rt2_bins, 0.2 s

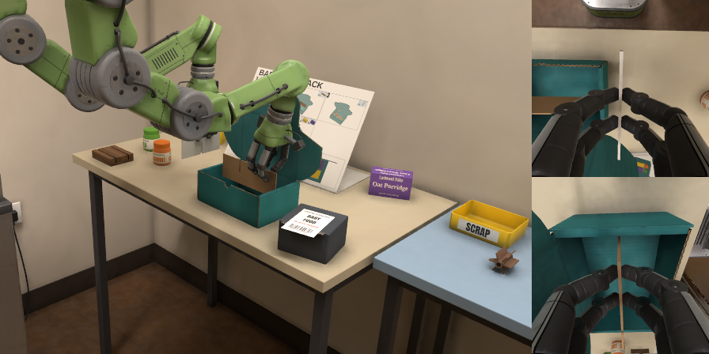R 551 -142 908, 0 25 -97, -100 0 0, 0, tips 18 -7 146, 18 7 146, -18 7 146, -18 -7 146. L 513 47 966, 0 0 -100, 0 100 0, 0, tips 18 7 146, 18 -7 147, -18 -7 146, -18 7 146. Base. Camera -423 -1032 1427, 69 62 -37, 69 -73 5

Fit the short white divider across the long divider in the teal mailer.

0 128 128 107 128 128 128 255 128 128 128 128 128 128 128 128 128 128 128 128 129 127 128 128 128 128 255 128 128 128 128 128 128 128 128 128 128 128 128 128 128 128
